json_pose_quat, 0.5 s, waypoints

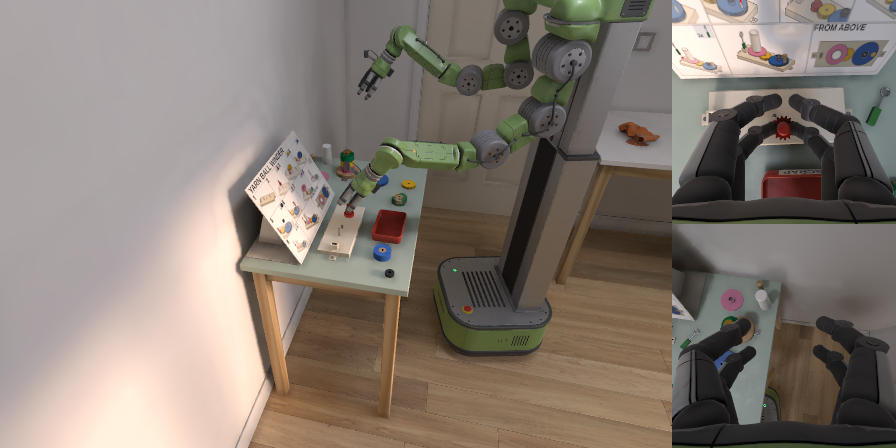R 586 -341 300, 57 -5 -82, -8 -100 0, 70, tips 18 -43 147, 18 43 147, -18 43 147, -18 -43 147. L 676 215 115, 55 -18 -82, -30 -95 1, 6, tips 18 12 145, 18 -10 144, -18 -14 146, -18 14 146. Base. Camera 683 1381 902, 2 -80 -60, -100 0 -3
{"right": {"position": [0.586, -0.341, 0.300], "rotation": [0.012, 0.953, -0.040, 0.301], "gripper": 0.070, "thumb": [0.018, -0.043, 0.147], "index": [0.018, 0.043, 0.147], "middle": [-0.018, 0.043, 0.147], "ring": [-0.018, -0.043, 0.147]}, "left": {"position": [0.676, 0.215, 0.115], "rotation": [0.050, 0.942, -0.144, 0.300], "gripper": 0.006, "thumb": [0.018, 0.012, 0.145], "index": [0.018, -0.010, 0.144], "middle": [-0.018, -0.014, 0.146], "ring": [-0.018, 0.014, 0.146]}, "base": [0.000, 0.000, 0.000]}

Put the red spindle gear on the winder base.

{"right": {"position": [0.586, -0.340, 0.301], "index": [0.018, 0.043, 0.146], "middle": [-0.018, 0.043, 0.146], "ring": [-0.018, -0.042, 0.146]}, "left": {"position": [0.709, 0.269, 0.112], "rotation": [0.040, 0.946, -0.118, 0.300], "gripper": 0.000, "thumb": [0.018, 0.002, 0.141], "index": [0.018, 0.003, 0.139], "middle": [-0.018, 0.004, 0.137], "ring": [-0.018, -0.005, 0.138]}}
